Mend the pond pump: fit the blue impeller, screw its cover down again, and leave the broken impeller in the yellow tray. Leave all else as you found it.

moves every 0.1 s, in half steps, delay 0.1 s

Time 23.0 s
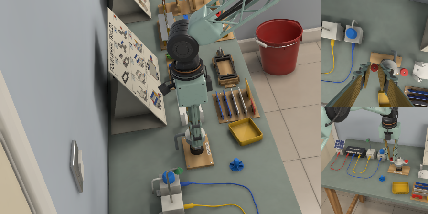C539 R490770549500600500489500599024e594631536

hold
hold
R500500500500478500500
R500500500500444500500
R500498500500426500500
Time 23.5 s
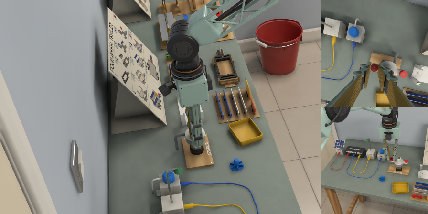C539 R490770549500600500461500592024e594631536

R500498500500422500500
R500498500500420500500
R500498500500420500500
R500498500500422500500
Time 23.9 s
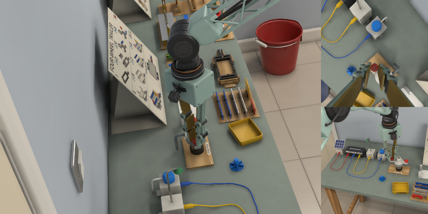C539 R490770549500600500419500559024e594631536

R500498500500422500500
R500498500500420500500
R500498500500420500500
R500498500500422500500
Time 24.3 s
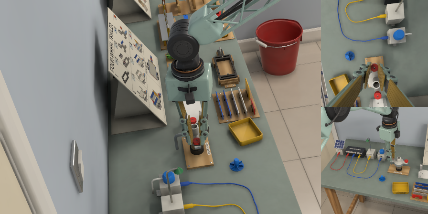C539 R490770549500600500400500493024e594631536

R500496500500422500500
R500496500500420500500
R500496500500422500500
R500496500500422500500
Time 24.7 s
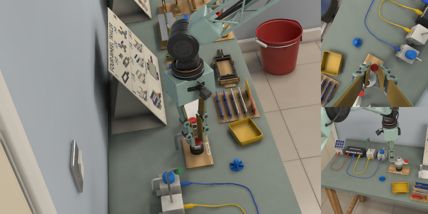C539 R490770549500600500422500437024e594631537

R500496500500420500500
R500496500500420500500
R500496500500422500500
R500496500500422500500
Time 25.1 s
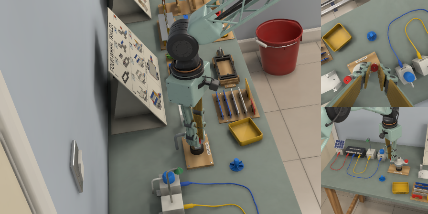C539 R490770549500600500466500406024e594631537

R500496500502422501500
R500494500502422501500
R500494500500420500500
R498494499500420500500
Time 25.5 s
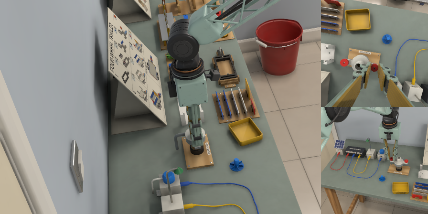C539 R490770549500600500527500404024e594631537

R500494500500422500500
R500494500500422500500
R500494500500420500500
R500494500500420500500
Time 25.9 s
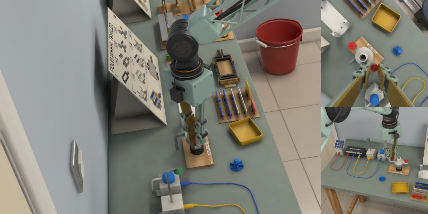C539 R490770549500600500578500437024e594631537

R500494500500422500500
R500494500500422500500
R500494500500420500500
R500492500500420500500
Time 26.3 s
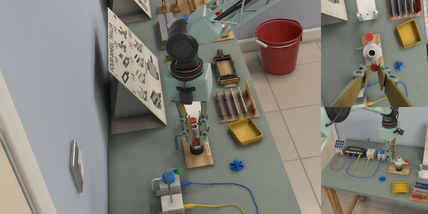C539 R490770549500600500600500494024e594631536

R500492500500422500500
R500492500500422500500
R500492500500422500500
R500492500500422500500
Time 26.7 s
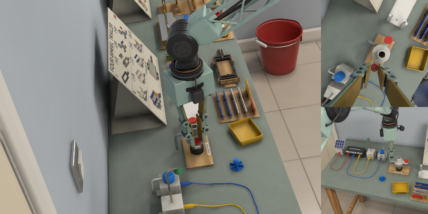C539 R490770549500600500585500553024e594631536

R500492500500420500500
R500492500500420500500
R500492500500424500500
R500492500500450500500
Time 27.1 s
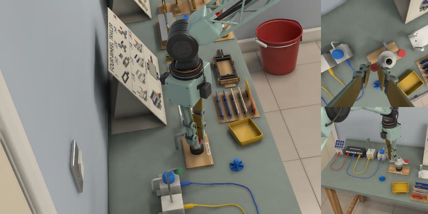C539 R490770549500600500534500594024e594631536

R500492500500482500500
hold
hold
R500492500500500500510
R500492500500500500505
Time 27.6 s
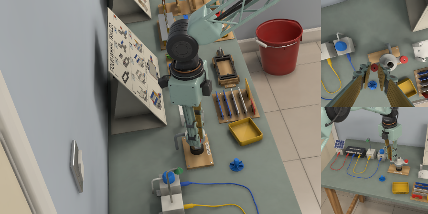C539 R490770549500600500531500595026e594631536

hold
hold
hold
hold
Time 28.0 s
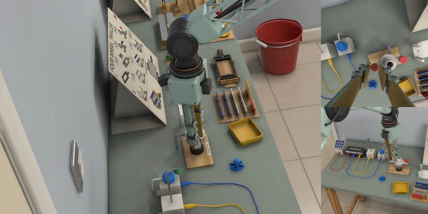C539 R490769549500600500531500595029e594631536

R500500500500512500500
R500500500500544500500
R500500500500570500500
R500502500500580500500
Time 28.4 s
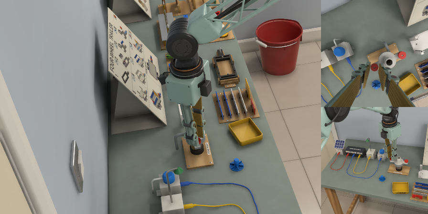C539 R490769549500600500558500581029e594631536

R500502500500580500500
R500500500500578500500
R501500498500578500500
R500500500500580500500
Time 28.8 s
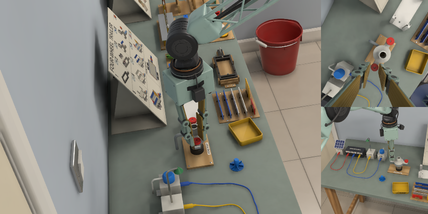C539 R490769549500600500597500525029e594631536

R500500500500580500500
R500500500500578500500
R500502500500578500500
R500502500500578500500
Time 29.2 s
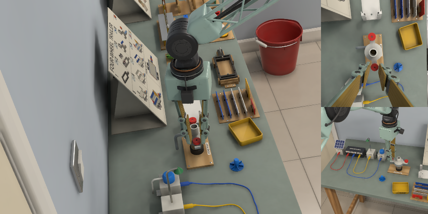C539 R490769549500600500593500464029e594631536

R500500500500578500500
R500500500500580500500
R500500500500580500500
R500500500500578500500
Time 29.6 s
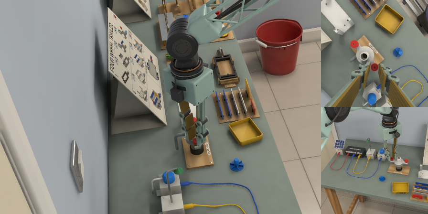C539 R490769549500600500561500421029e594631536

R500500500500578500500
R500500500500578500500
R500502500500578500500
R500500500500580500500
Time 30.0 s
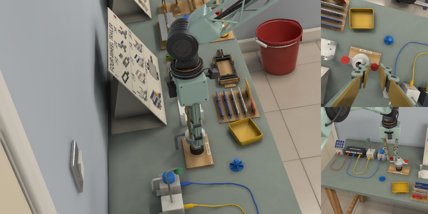C539 R490770549500600500496500400029e594631536

R500500500500580500500
R500500500500578500500
R500500500500578500500
R500500500500578500500
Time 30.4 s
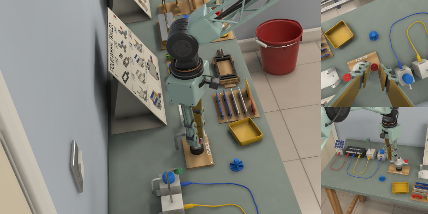C539 R490770549500600500445500416029e594631536

R500500500500578500500
R500502500500580500500
R500502500500580500500
R500500500500578500500
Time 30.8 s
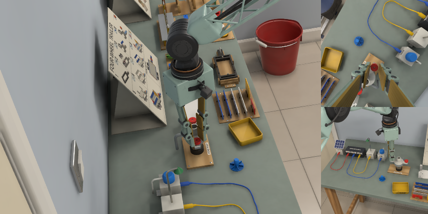C539 R490770549500600500407500464029e594631536

R500500500500578500500
R500500500500578500500
R500500500500578500500
R500500500500580500500
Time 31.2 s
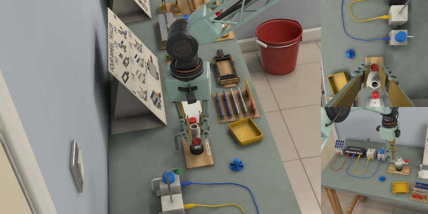C539 R490770549500600500403500524029e594631536

R500500500500580500500
R500502500500578500500
R500500500500578500500
R500500500500578500500
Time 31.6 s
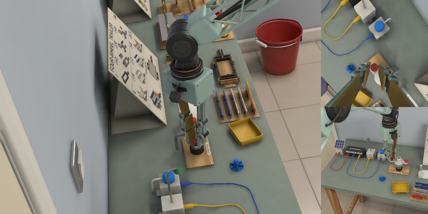C539 R490770549500600500441500581029e594631536

R500500500500578500500
R500500500500580500500
R500502500500562500500
R500500500500528500500
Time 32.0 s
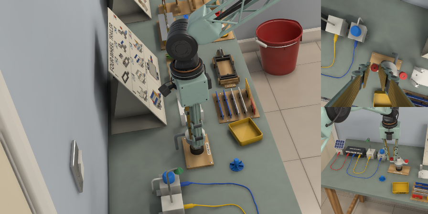C539 R490770549500600500486500599029e594631537

R500500500
hold
R500500500500498500471
hold
hold
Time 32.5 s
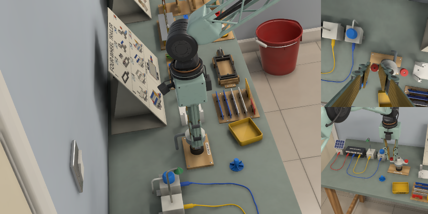C539 R490770549500600500488500599025e594631537

hold
hold
hold
R500500500500482500500
R500500500500448500500
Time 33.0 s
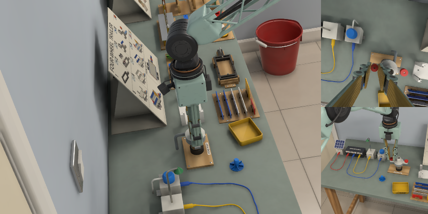C539 R490770549500600500486500599024e594631537

R500500500500426500500
R500500500500422500500
R500498500500422500500
R500498500500422500500
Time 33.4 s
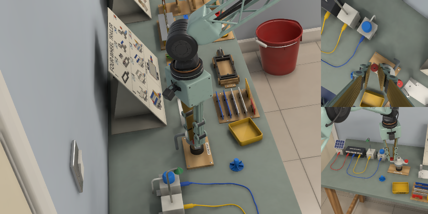C539 R490770549500600500436500577024e594631536

R500498500500420500500
R500498500500420500500
R500498500500422500500
R500498500500422500500
